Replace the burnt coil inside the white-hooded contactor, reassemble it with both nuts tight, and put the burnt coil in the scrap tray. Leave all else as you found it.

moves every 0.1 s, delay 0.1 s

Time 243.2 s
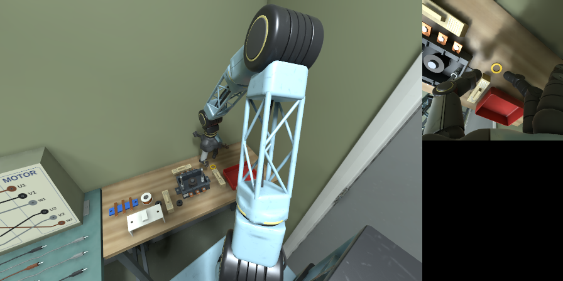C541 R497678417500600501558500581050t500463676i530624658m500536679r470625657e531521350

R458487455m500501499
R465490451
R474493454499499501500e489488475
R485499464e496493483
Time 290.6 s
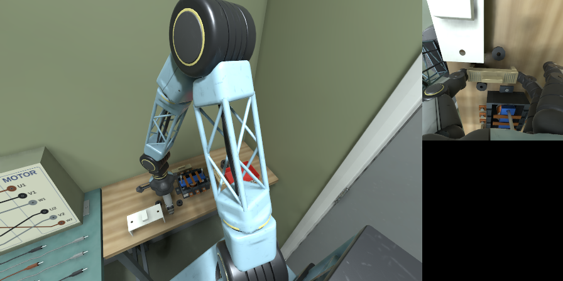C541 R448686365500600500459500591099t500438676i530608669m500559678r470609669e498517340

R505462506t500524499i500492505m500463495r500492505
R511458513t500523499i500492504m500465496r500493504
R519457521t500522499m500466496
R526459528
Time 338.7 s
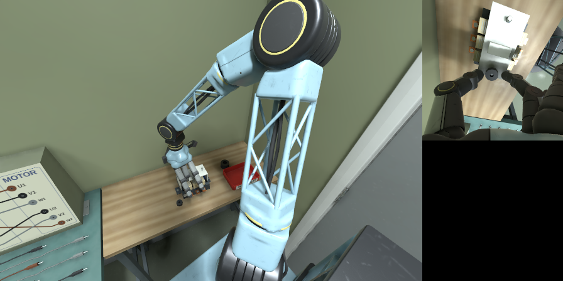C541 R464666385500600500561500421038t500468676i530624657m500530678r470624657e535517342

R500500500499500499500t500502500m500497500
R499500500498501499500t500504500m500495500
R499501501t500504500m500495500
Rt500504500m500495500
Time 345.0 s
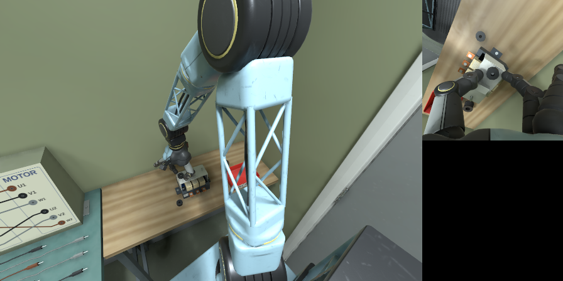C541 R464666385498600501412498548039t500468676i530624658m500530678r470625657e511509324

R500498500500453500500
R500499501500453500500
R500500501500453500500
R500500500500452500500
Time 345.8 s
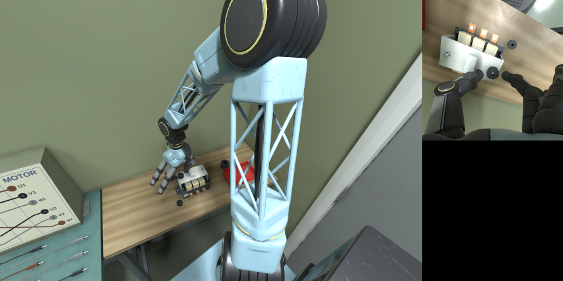C541 R464665385499600499434498424039t500468676i530625657m500530678r470625657e519511330

R499503500500447500500
R500503500500446500500
R500502500500448500500
R500501500500455500500
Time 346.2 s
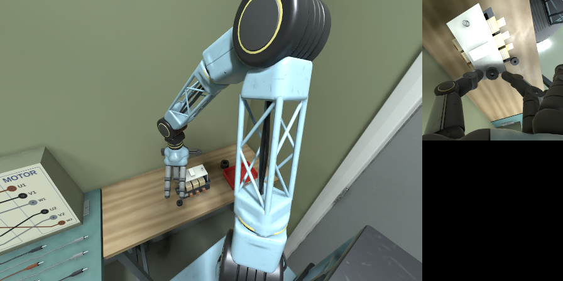C541 R464666385500600498503498400039t500468676i530625657m500530678r470625657e525513336

R500501500500463500500
R500500499500474500500
R500500499500484500500
hold
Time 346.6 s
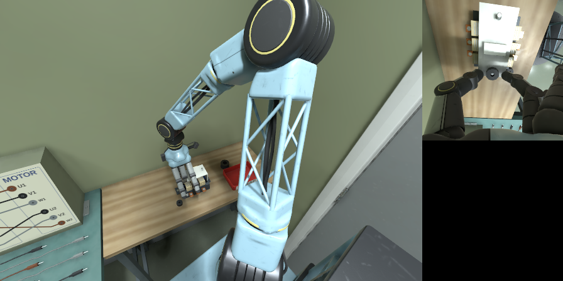C541 R464666385501600498548498412039t500468676i530625657m500530678r470625657e531516340

R500500500500498500500
hold
hold
hold
hold
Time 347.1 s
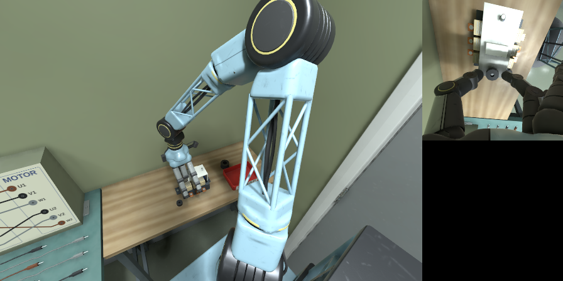C541 R464666385501600498551498414039t500468676i530625657m500530678r470625657e531516341

hold
R500502499
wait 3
R500499501t500501500m500499500
R500499501500501501500t500505500m500496500
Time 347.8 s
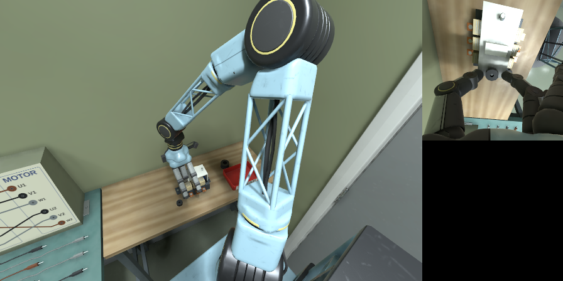C541 R464667385501600498551498414039t500468676i530625657m500530678r470625657e531516341

hold
Rt500505500m500496500
R500500500500501500500t500505500m500496500
R500500500500503500500t500505500m500496500
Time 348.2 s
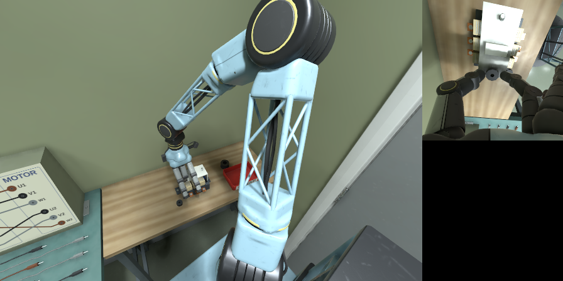C541 R464666385500600498551498414031t500472676i530625657m500526678r470625657e532516341

R500500500500514500500t500499500m500496500
R500500500500527500500t500507498i500499501m500490497r500499501
R500500500500541500500t500521491i500494505m500470486r500496503
R500499500500549500500t500534483i500493506m500454473r500493506
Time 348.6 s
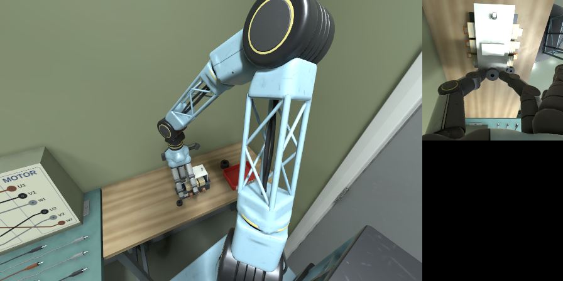C541 R464667385500600498534498406025t500474676i530625657m500522678r470625657e529515339

R500499500500552500500i500492506r500493506
R500499500500552500500t500531485i500492506m500456475r500492506
R500498500499552500500t500530486i500492506r500492506
R500498500499551500500i500492505m500457476r500492506
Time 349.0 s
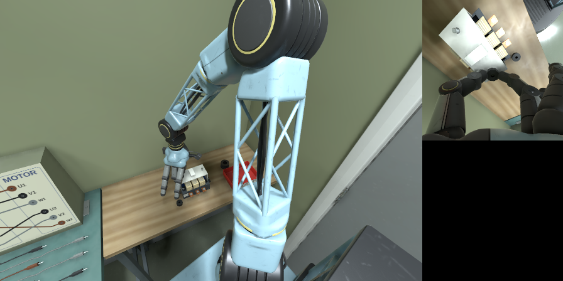C541 R464667385499600499465498406021t500477675i530616664m500521677r470617664e522512334

R500499500500550500500i500492505r500492505
R500498500500550500500i500492505r500493505
R500498500500549500500t500529487i500492505
R500499500500549500500i500492505m500458477r500497502
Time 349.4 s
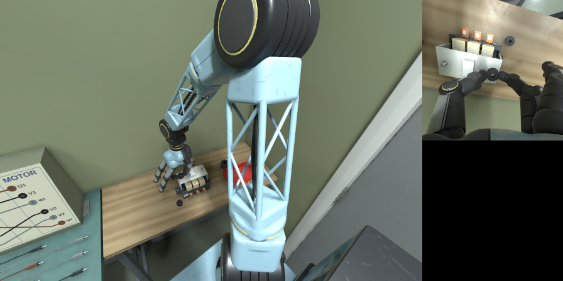C541 R464667385498600499412498452021t500477675i530606670m500521677r470607671e516511330

R500498500500549500500i500492504r500501499
R500498500500548500500e493498494
R500499500499547500500t500528487r500501499
R500499500499547500500i500498501m500459478r500497501
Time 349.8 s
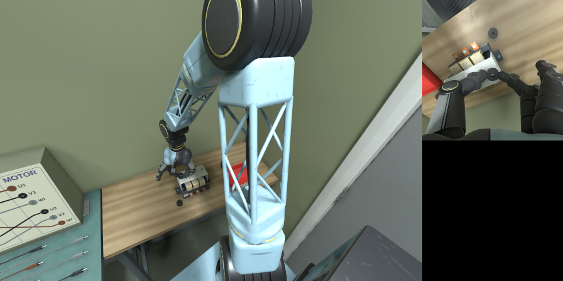C541 R464667385498600501402498518021t500477675i530597676m500521677r470606671e512510326

R500499500500547500500
R500498500500547500500t500527488m500460479r500495502
R500498501500547501500r500494503
R500499501500547500500r500494503
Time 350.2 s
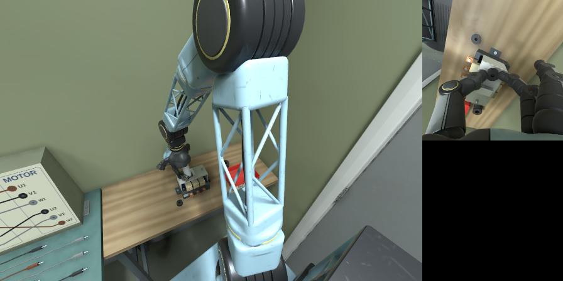C541 R464667385499600501433498574021t500477675i530595676m500521677r470602673e509509324

R500499500500547500500r500494503
R500499501500546500500
R500498501500546500500
R500499501500546500500
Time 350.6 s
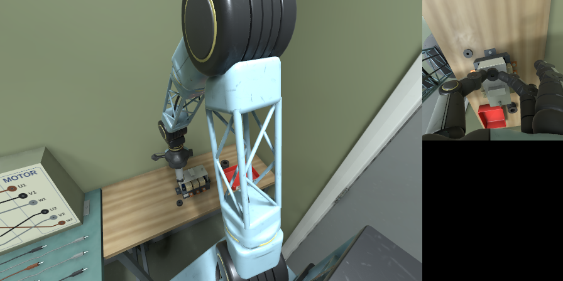C541 R464667385500600502492498600021t500477675i530595676m500521677r470595676e505509322

R500499501500542500500t500527488m500461480
R500499500500536500500
R500499500500525500500
R500499500500516500500t500526489m500462481
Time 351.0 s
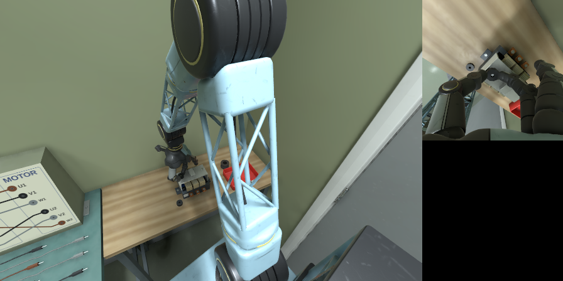C541 R464667385501600502549498587021t500477675i530595676m500521677r470595676e502509321

hold
R501499501500502500500t500521491i500498500m500468485r500498500
Rt500516494i500496502m500476490r500496502
Rt500512496i500496501m500482493r500496501
R500499500t500516495i500499500m500478491r500499500
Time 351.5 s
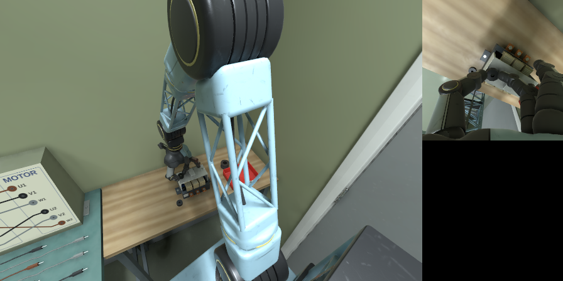C541 R464667385501600502561498579021t500476675i530592677m500521677r470592677e501509321

R500499500t500509497m500487496
Rt500501500i500502499m500499500r500502499
Rt500500499m500500499
Rt500500499i500501500m500500499r500501500
R500500500500497500500t500500499m500500499
R500499500500492500500t500499500m500501500
R501499500500483500500t500496500m500504500
